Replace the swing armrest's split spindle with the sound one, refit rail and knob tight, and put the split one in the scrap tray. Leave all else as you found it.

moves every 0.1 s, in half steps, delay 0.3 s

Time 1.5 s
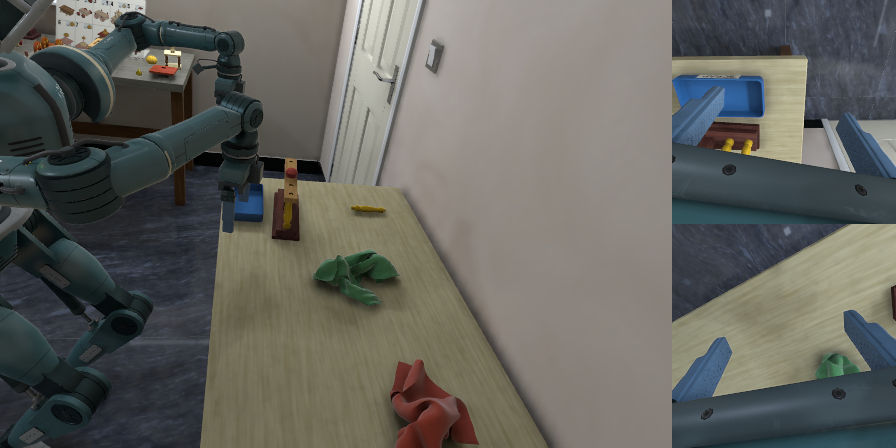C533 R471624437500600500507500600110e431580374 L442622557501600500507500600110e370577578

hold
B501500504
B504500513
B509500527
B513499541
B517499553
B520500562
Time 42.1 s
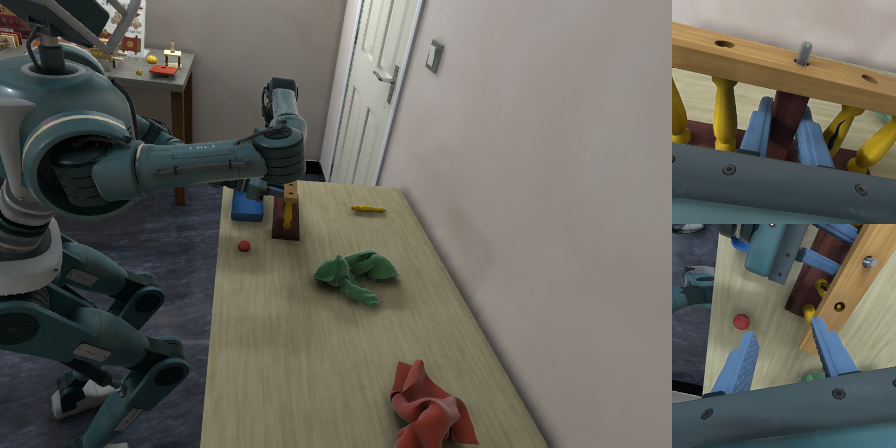C533 R485629499499600499580501560052e491580422 L498653520598517510510501400023e384645559

R525518547500544498500
R515522528500528498500
R508520510
R504514502
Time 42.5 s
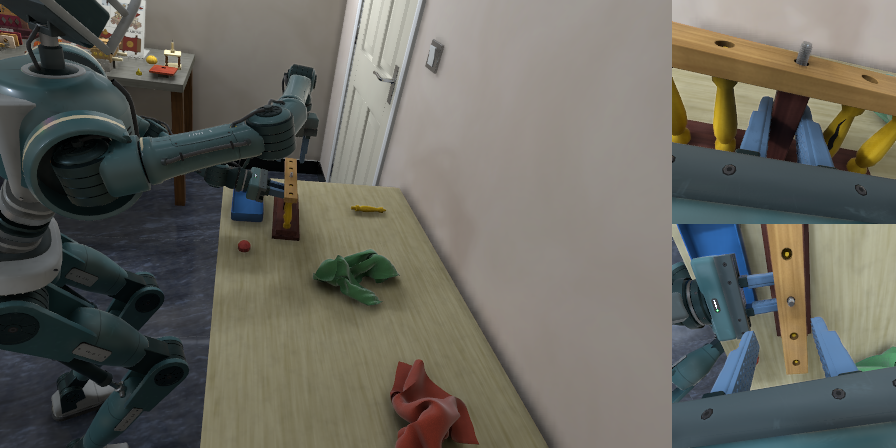C533 R494628517499600500599501514052e484579443 L498653520598517510510501400023e384645559

R502510500
R500506500
hold
hold
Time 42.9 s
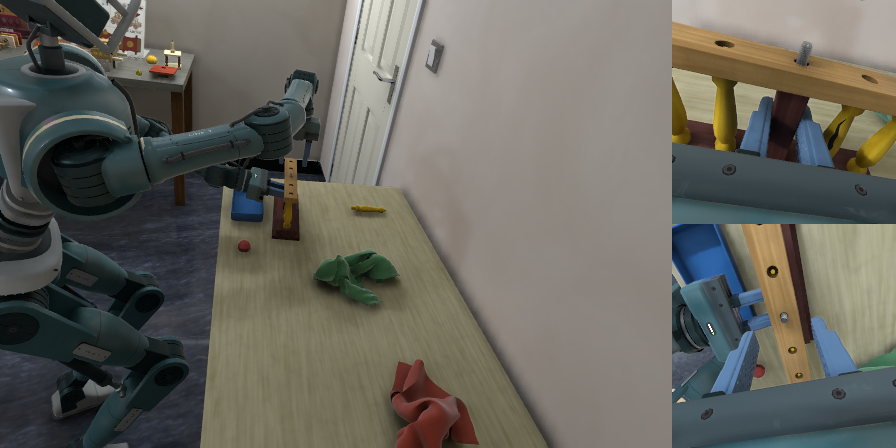C533 R495630518499600500600501508052e483580445 L498653520598517510510501400023e384645559

hold
hold
hold
R500502500
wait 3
R500506500
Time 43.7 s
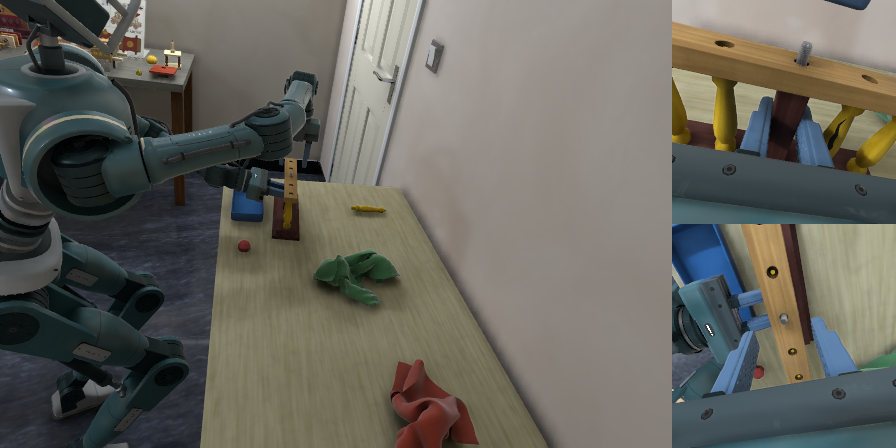C533 R495631518500600500600500509052e483581444 L498653520598517510510501400023e384645559

R500512500
R500524500
R500534502500500498500
R500540500
R500540500
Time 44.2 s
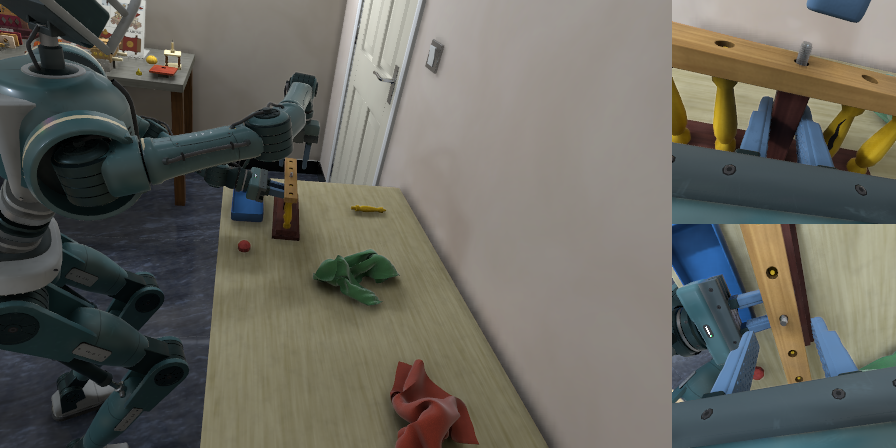C533 R495632518500600500600500509052e484581444 L498653520598517510510501400023e384645559

R502530500500500498500
R500518500
R500508500
hold
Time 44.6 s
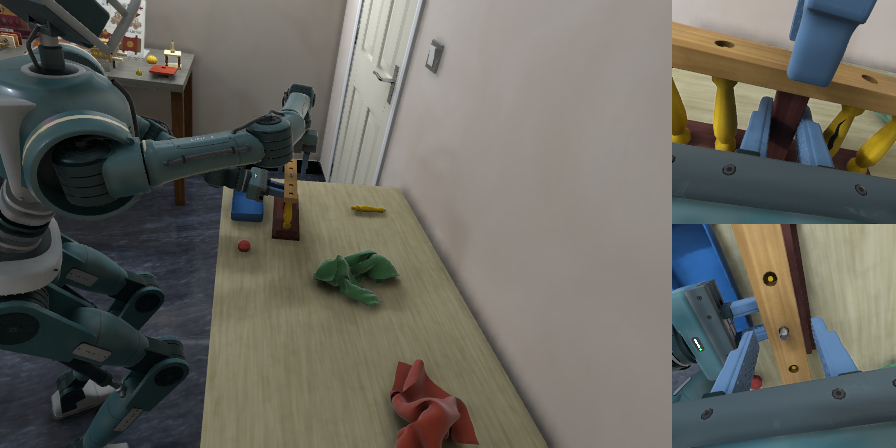C533 R495641518501600500600499509052e484586444 L498653520598517510510501400023e384645559

hold
R500500500500500500460
R500500500500500500460
R500500500500500500460
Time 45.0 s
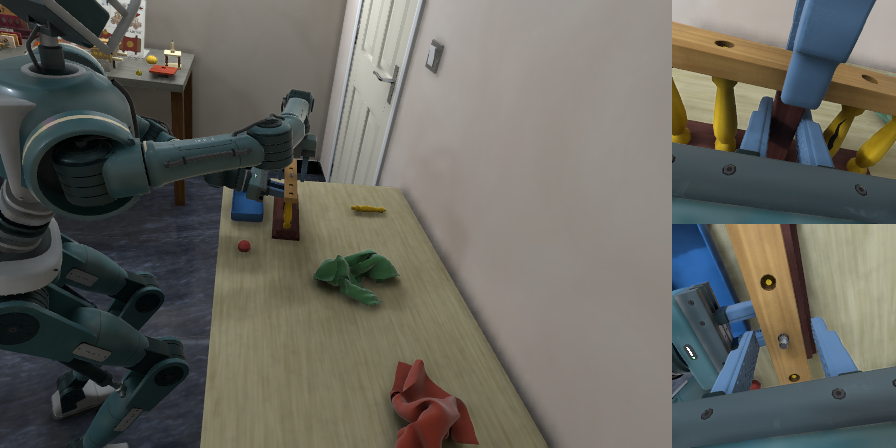C533 R495643518501600500600499509052e484586444 L498653520598517510510501400023e384645559

R500500500500500500460
hold
hold
hold
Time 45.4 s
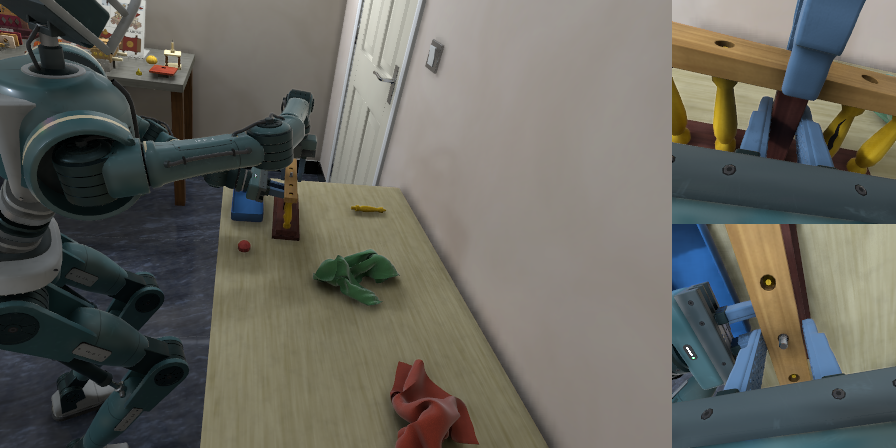C533 R495643518501600500600499509034e484586444 L498653520598517510510501400023e384645559

R500496500 L500502500
R500492500
R500484500 L500504500
R500474500 L500506500
R500466500 L498508500
R500458500
R500460500
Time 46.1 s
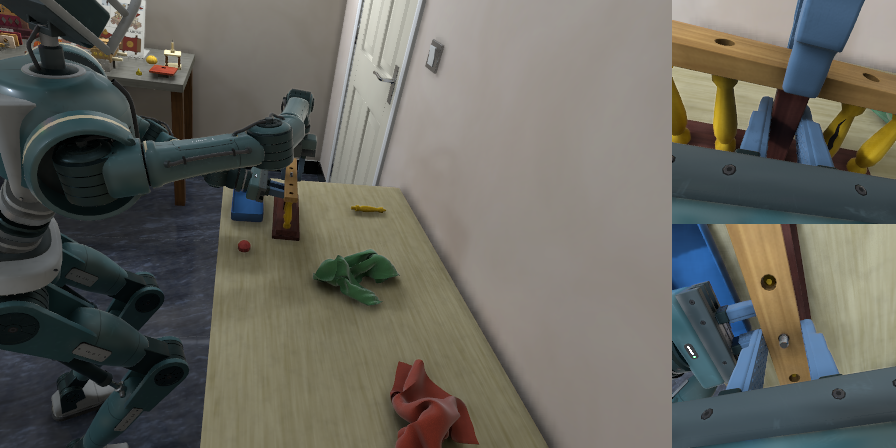C533 R495642518501600500600499509033e484586444 L499653520598516510510501400023e384645559

R500468500
R500482500
R500490502
hold
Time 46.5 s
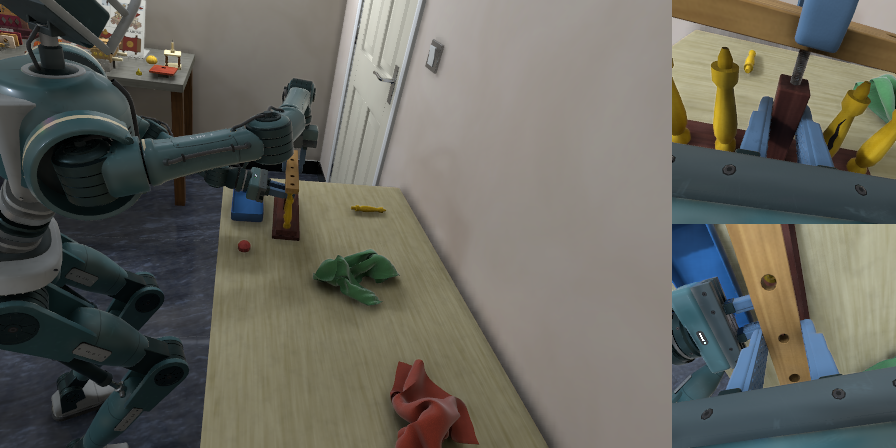C533 R495635518501600500600499509033e484582444 L499653520598516510510501400023e384645559

hold
R500500500
hold
hold
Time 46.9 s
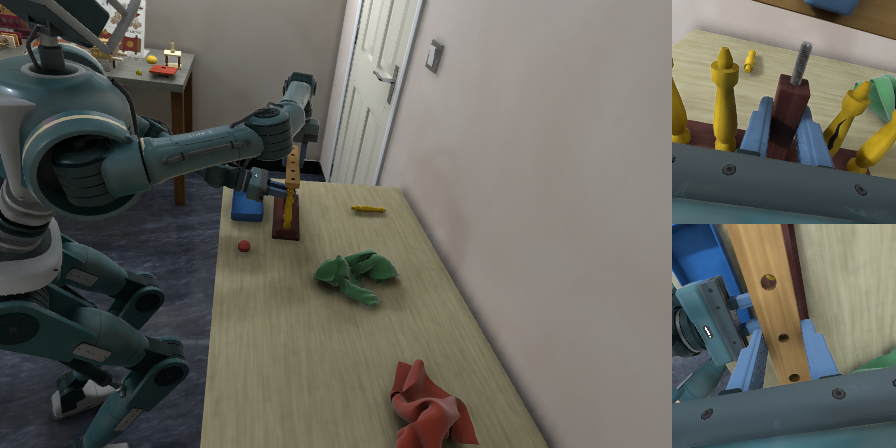C533 R495632519501600500600499509033e483581445 L499653520598516510510501400023e384645559

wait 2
R502496498
R506494496
R518498489500502500500
R533506481500504500500
R553520468500510500500
R565536462500516500500
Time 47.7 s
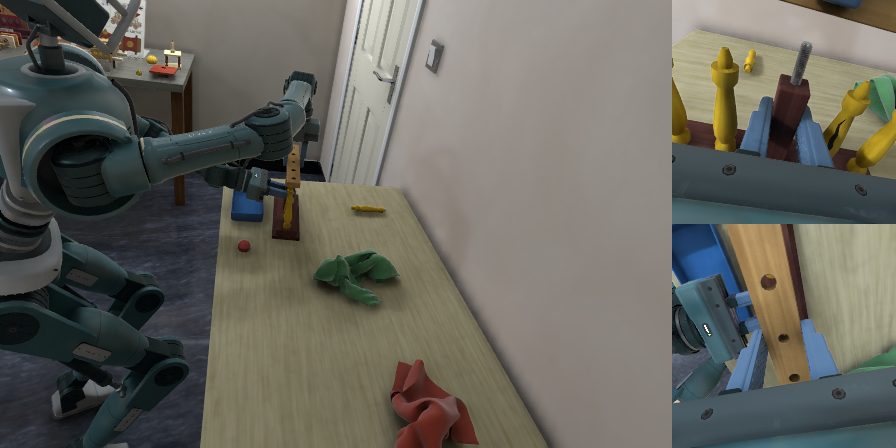C533 R495631518501600500600499509033e484581444 L499653520598516510510501400023e384645559

R573558456498524502500
R575576454498530502500
R573590458498532500500
R565596462500532500500
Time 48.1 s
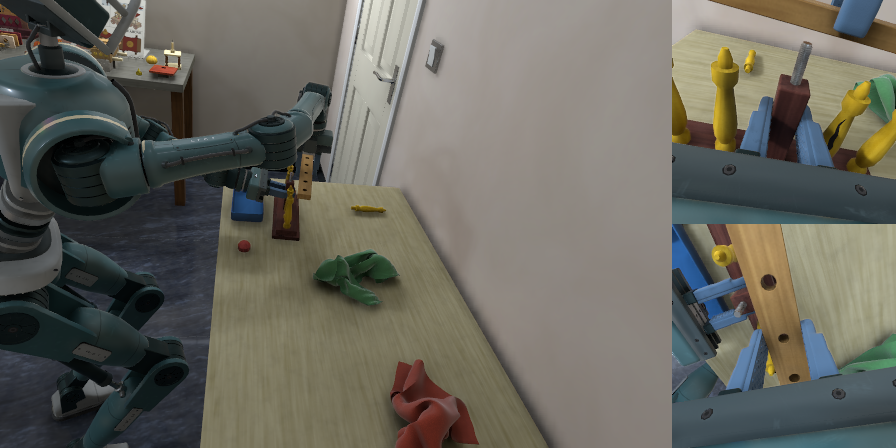C533 R506636511501600500600499500033e486583440 L499653520598516510510501400023e384645559

R551594468500530500500
R541584475500526500500
R527568483498518498500
R516556490498512498500
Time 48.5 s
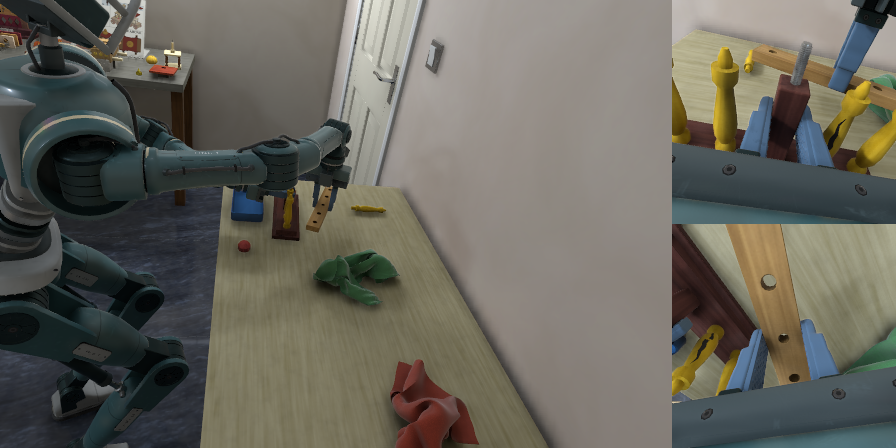C533 R521655502500600499597500477033e489592436 L499653520598517510510501400023e384645559

R506540496
R504528500500502500500
R500520502
R500516502
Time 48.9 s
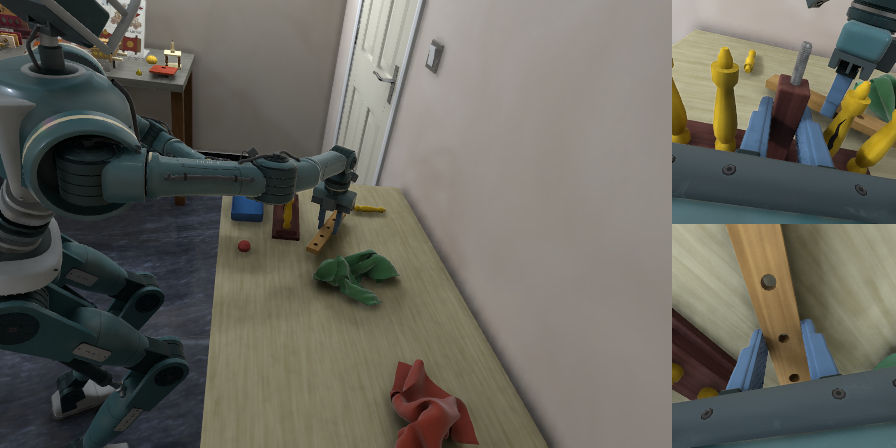C533 R526669499500600498594499465033e488600436 L499653520598516510510501400023e384645559

R500512500
R500510498
hold
hold
